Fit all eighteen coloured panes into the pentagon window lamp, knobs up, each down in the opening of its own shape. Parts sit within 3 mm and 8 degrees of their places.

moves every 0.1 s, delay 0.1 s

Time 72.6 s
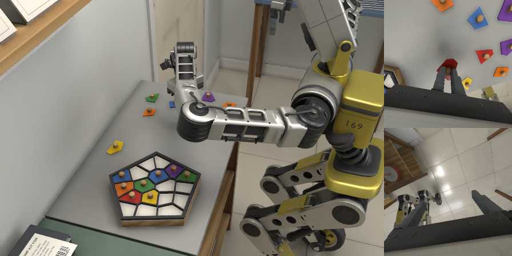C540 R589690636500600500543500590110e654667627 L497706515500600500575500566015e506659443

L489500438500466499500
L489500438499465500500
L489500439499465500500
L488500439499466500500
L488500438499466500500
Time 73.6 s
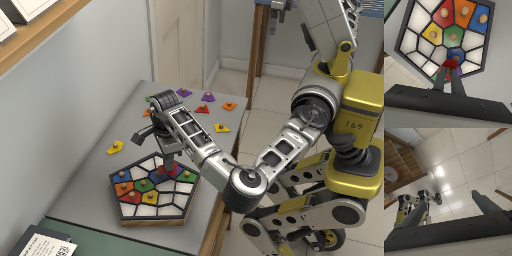C540 R589690636500600500543500590110e654667627 L487706450500600500461500592015e533669398

L498511490500494500500
L499505497
hold
hold
hold
L500507501499501500500
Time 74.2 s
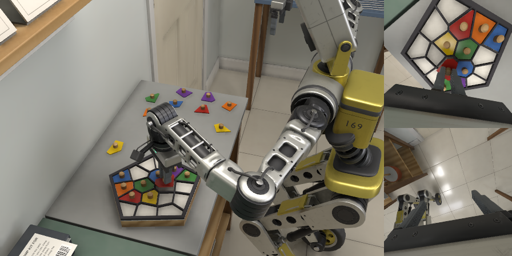C540 R589690636500600500543500590110e654667627 L485710444500600500450500587015e537670395

L500512501498501499500
L500513500
L500510500
L501506500
hold
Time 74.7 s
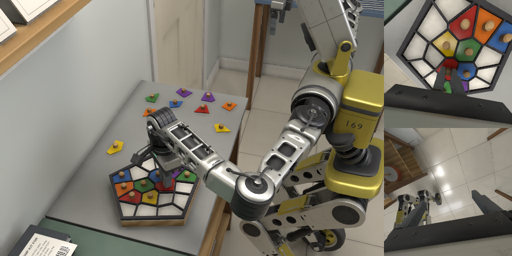C540 R589690636500600500543500590110e653667627 L485714444501600498451502587015e536671396

hold
L500501500500500500510
hold
hold
hold
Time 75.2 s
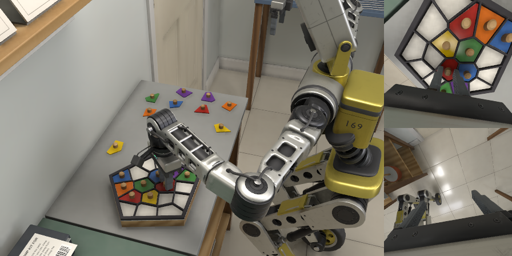C540 R589690636500600500543500590110e654667627 L486716444501600499451502587025e536671395

L500498500
L500490500
L500482501500501500509
L503482507501506501500
L507486515501513501500
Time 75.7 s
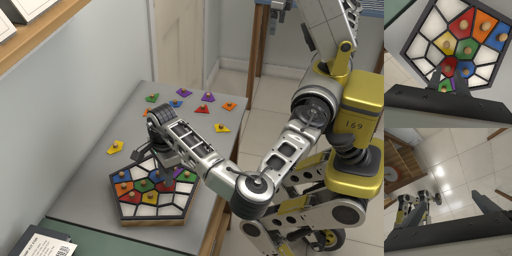C540 R589690636500600500543500590110e653667627 L486712444501600499451502587030e536670396

L514492527501524500500
L520497539500534500500e488491511
L525500547500543500500
L528500553500548500500
L531504555500550499500
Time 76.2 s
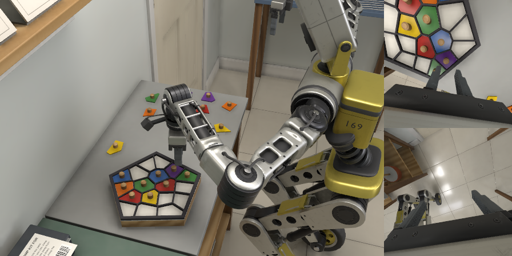C540 R589690636500600500543500590110e653667627 L496707464499600500511500599034e530667401

L532507555500551499500
L532508554500551499500
L533508554500550500500e472491545
L534508554501550500500e475490548
L534507552501550499500
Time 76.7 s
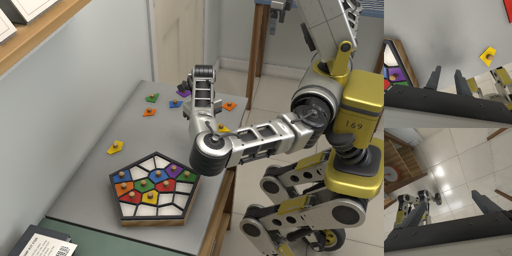C540 R589690636500600500543500590110e653667627 L513711495499600499588501547034e514662420

L532508547500545499500
L527508540501539500500
L519508529501528500500
L512507518501517500500
L506505509501508500500
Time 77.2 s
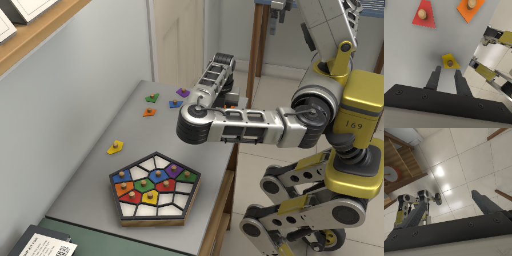C540 R589690636500600500543500590110e653667627 L527715516500600500597500478034e505661446

L502503502
hold
hold
hold
L499506500
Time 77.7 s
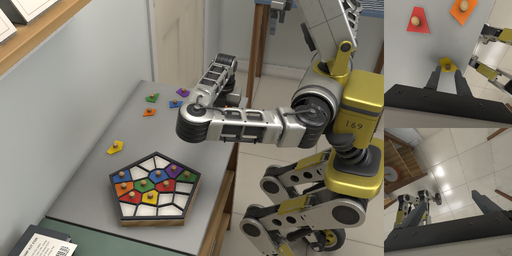C540 R589690636500600500543500590110e653667627 L528717517500600500596500473034e505662449

L499513499499500500492
L500514499
L500511500500500500490
L500507500
L500503500
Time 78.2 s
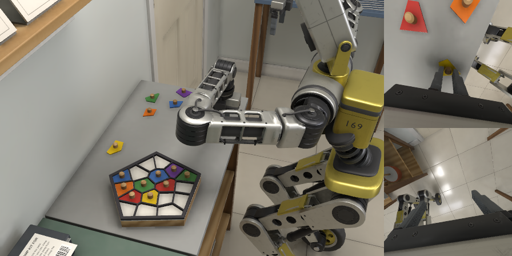C540 R589690636500600500543500590110e654667627 L528722517500600500596500473022e504665449

L500501500
hold
L500500500500500500478
hold
hold
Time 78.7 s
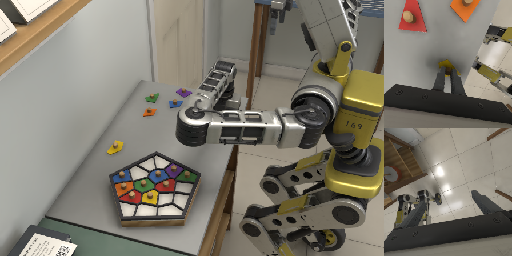C540 R589690636500600500543500590110e654667627 L528723517500600500596500473014e504666449

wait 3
L500483500e501488498
L499467499500499500500
L495464494500495500500
L490470486500489500500
L482479475500478500500
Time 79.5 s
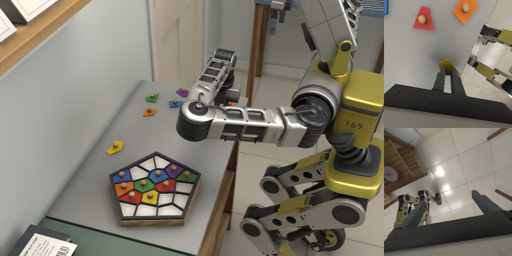C540 R589690636500600500543500590110e654667627 L526710515500600500598500479014e505660447

L474488465500469500500
L467495456500462499500
L464499450499457500500e520505448
L462500448499454500500e523507452
L462500448499454500500e524510457
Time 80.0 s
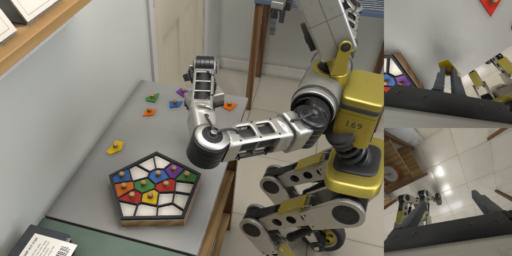C540 R589690636500600500543500590110e654667627 L512706495500600500593500537014e513660424

L462501448500454500500e525510462
L461500448499455501500e523509469
L461500448499455500500e520509476
L461500449499454500500e517508481
L461500449500454501500e514505486
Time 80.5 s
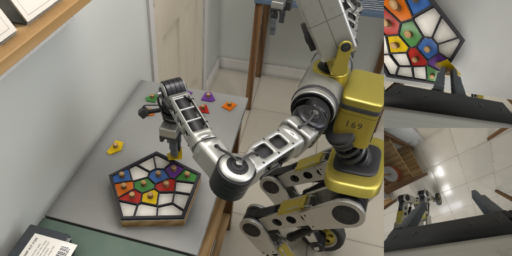C540 R589690636500600500543500590110e654667627 L490706464501600500522499597014e526665405

L462500448499455501500
L461500448499455500500
L461500450500455500500
L465500454500459501500
L470501461499466501500
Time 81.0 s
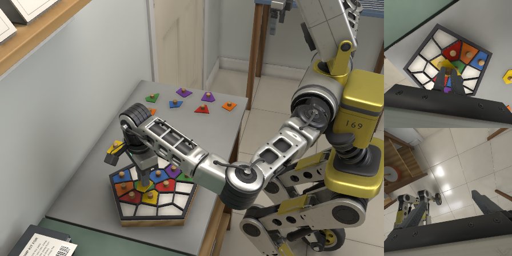C540 R589690636500600500543500590110e654667627 L471706438501600501447500585014e530667400

L478507472499475501500
L486513483499484501500
L492511493499493500500
L497505499
hold
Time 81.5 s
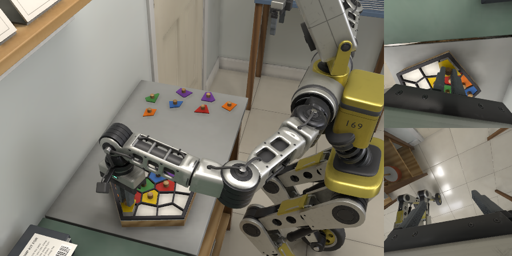C540 R589690636500600500543500590110e654667627 L461710424501600500417501555014e528668402

hold
hold
L500506501
L500512500
L500513500
L500510500
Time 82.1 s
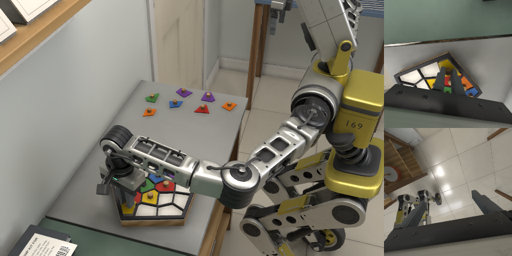C540 R589690636500600500543500590110e654667627 L461713424501600500417501556014e529668402

L500506500
L500502500
hold
hold
L500500500500500501510
hold
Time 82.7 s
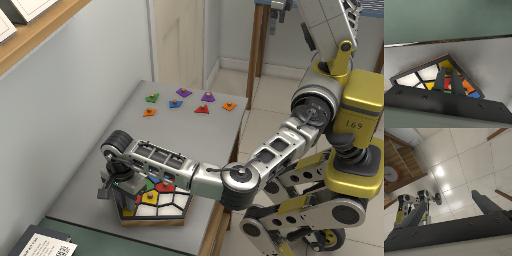C540 R589690636500600500543500590110e654667627 L461715424501600500417500556014e529669401

hold
hold
L500495500
L500485500
L500481504500500500510
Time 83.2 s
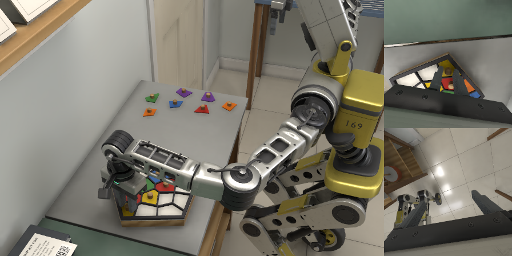C540 R589690636500600500543500590110e654667627 L461715424500600500417500556024e529669401

L501484512500501499500
L501489524500503499500e493492508
L501495538500505500500
L502499550500507501500
L503501560500508500500
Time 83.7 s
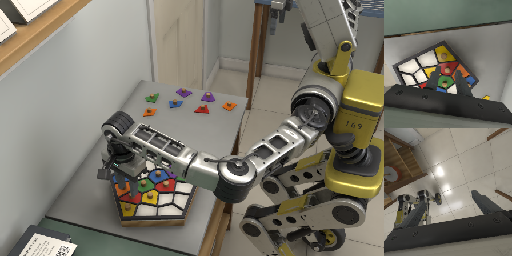C540 R589690636500600500543500590110e654667627 L461707434500600500419500559034e526666405

L503500564500508500500
L503500565500509500500e478493531
L503502565500509500500e479491535
L503504565501508500500
L503505564501508500500
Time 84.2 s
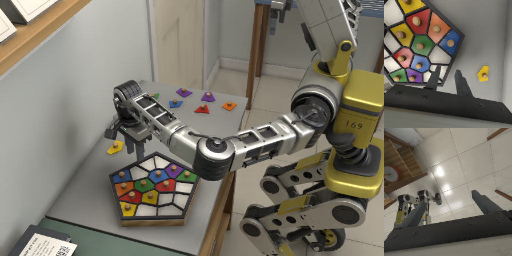C540 R589690636500600500543500590110e654667627 L463708469500600500430500571034e515662420

L503506564500508500500
L503507565500509500500
L503507565501509500500e489499551
L503507565501508500500e493499555
L503506565500508501500e497502560
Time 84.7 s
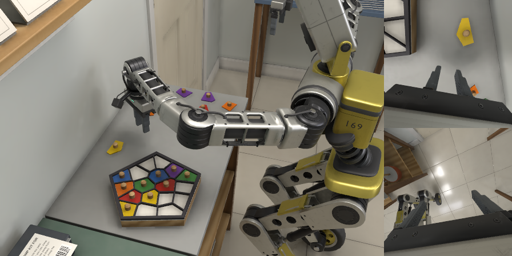C540 R589690636500600500543500590110e653667627 L464711504501600500442500582034e505662446

L503507561500508501500e502502560
L503506554500507500500
L501506542501506501500
L500506528501504501500
L500505515500502500500
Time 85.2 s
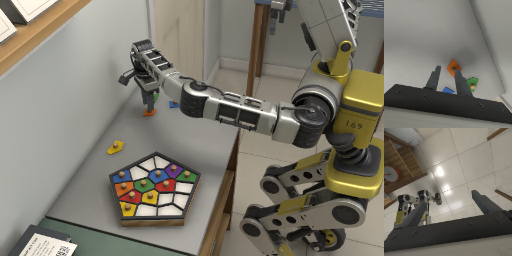C540 R589690636500600500543500590110e654667627 L465714534501600500453501588034e507664477

L500503506
L500502501
hold
hold
L499500500
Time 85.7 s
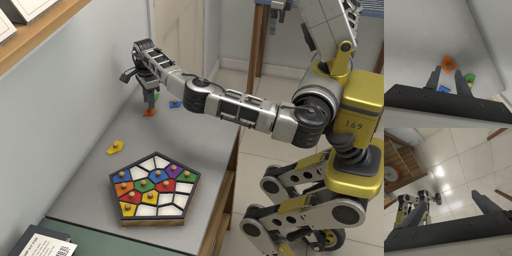C540 R589690636500600500543500590110e654667627 L465717539500600500456500590034e508665482

hold
hold
L500507500
L499513499500500500492
L499514499
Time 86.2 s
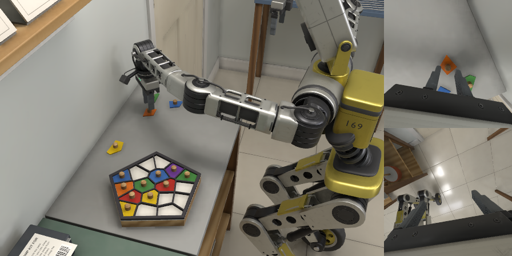C540 R589690636500600500543500590110e654667627 L465719539500600500456500590033e508665482

L499511500500500501496
L500507500
L500504500
L500501500
hold
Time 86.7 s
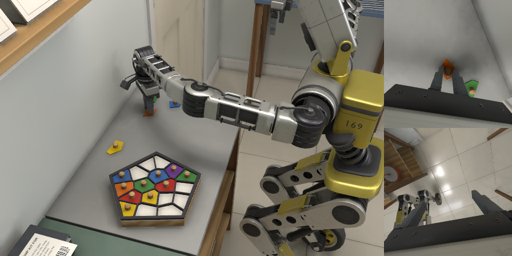C540 R589690636500600500543500590110e654667627 L465723539500600500456500590022e508668481

L500500500500500500478
L500500500
hold
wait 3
L500483500
L500466499
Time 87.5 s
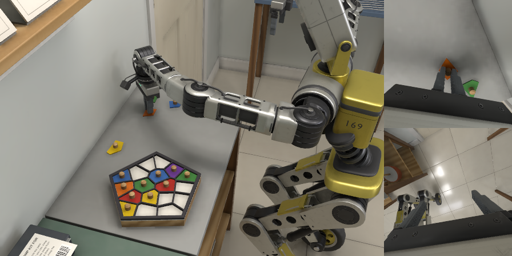C540 R589690636500600500543500590110e654667627 L465722539500600500456500590014e508668481

L502463493
L503471484
L505479471500499499500e493486464
L507487459500498499500e492489450
L509495449500498500500e494495439
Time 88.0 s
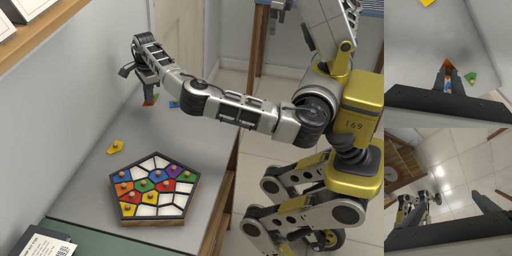C540 R589690636500600500543500590110e654667627 L466707532499600500455500589014e506660473

L510499442500498500500
L511500439500497499500
L511501439500497499500
L511501440499498499500
L511500440499498499500
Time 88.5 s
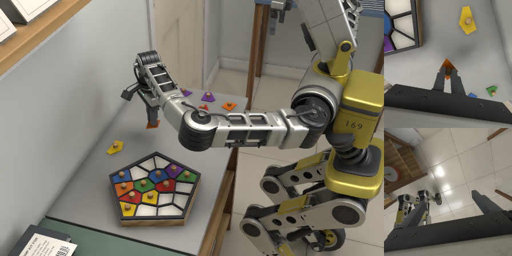C540 R589690636500600500543500590110e654667627 L473706498499600501451499587014e507660439

L511500439499498500500e523503448
L511501439500497500500
L511501439
L510500439499498499500
L510500440499497500500
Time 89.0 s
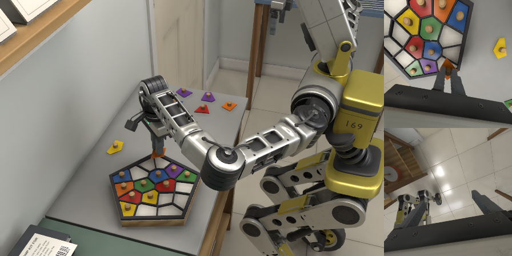C540 R589690636500600500543500590110e654667627 L479706469499600501448499585014e521664411

L510501441499497500500
L510500446
L509501454500499500500
L506508467
L503514479499499499500
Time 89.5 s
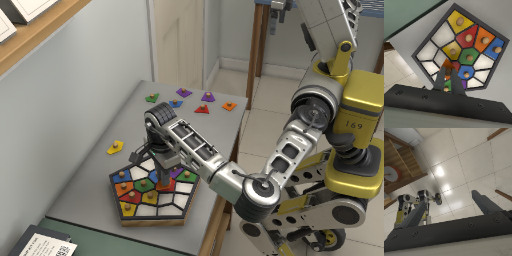C540 R589690636500600500543500590110e654667627 L485706437499600500444499583014e539670394

L501511490499499499500
L500505497
hold
hold
hold
L500506500
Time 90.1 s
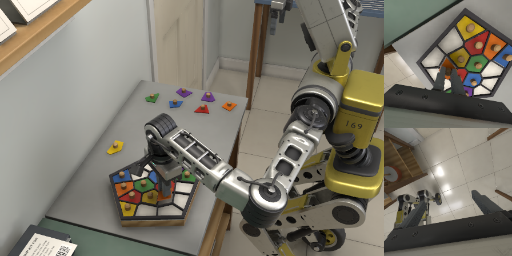C540 R589690636500600500543500590110e654667627 L485710433500600500444500583014e542672392

L500512500
L500513500
L501510500
L500506501
hold
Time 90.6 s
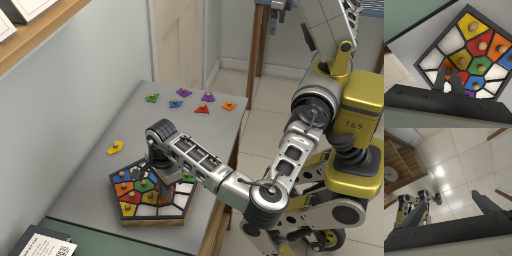C540 R589690636500600500543500590110e654667627 L485715433499600500444500583014e543672391

L500500500
hold
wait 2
L500500500500500500510
hold
hold
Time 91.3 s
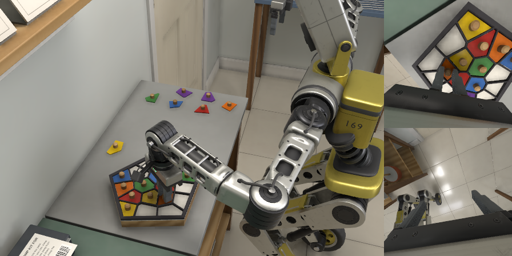C540 R589690636500600500543500590110e654667627 L485715433500600500444500583024e543672391

hold
L500495500
L500486500
L501481504500500500510
L503483511
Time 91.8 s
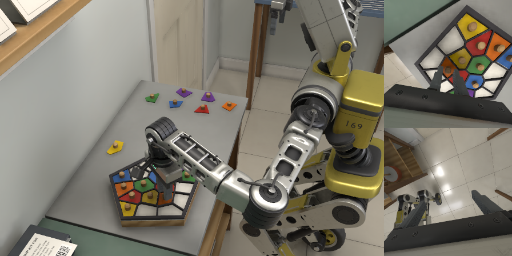C540 R589690636500600500543500590110e654667627 L485712433500600500444500583024e543672392

L506489523
L509495537
L512499548
L515500557e476488519
L516500561
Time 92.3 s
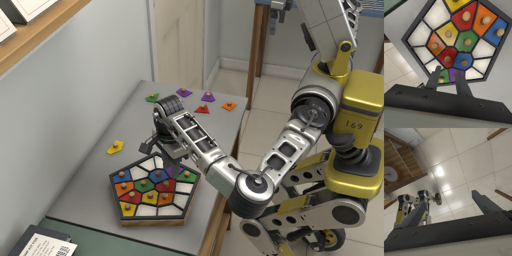C540 R589690636500600500543500590110e654667627 L490708452500600499444500583034e535670396

L516500562
L516503563
L516504563
L516506563
L516507563e474489550
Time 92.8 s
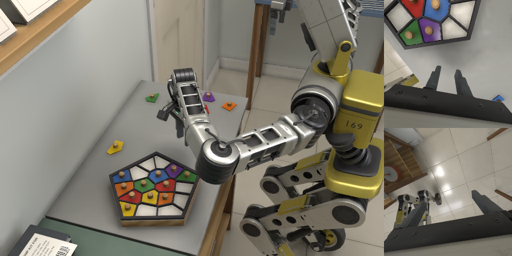C540 R589690636500600500543500590110e653667627 L498709486500600499444501583034e518663415

L516506562
L516506562
L516507563
L516506563
L515506559e498497557
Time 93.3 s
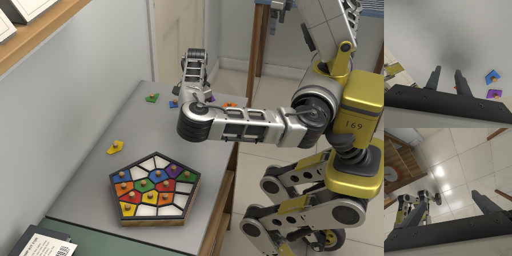C540 R589690636500600500543500590110e653667627 L506712517500600499444501583034e506659446

L513507553
L510506542
L506506528501500500500
L502505516
L500504506
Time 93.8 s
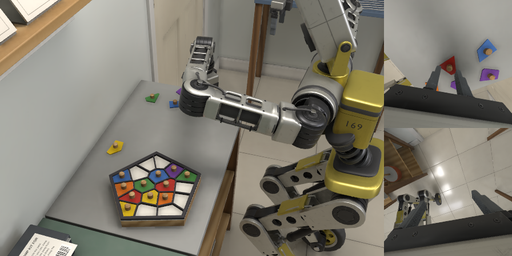C540 R589690636500600500543500590110e653667627 L513716543500600499443501582034e506659471

L500502501501500500500
hold
hold
L499506500
L499513500500500500492
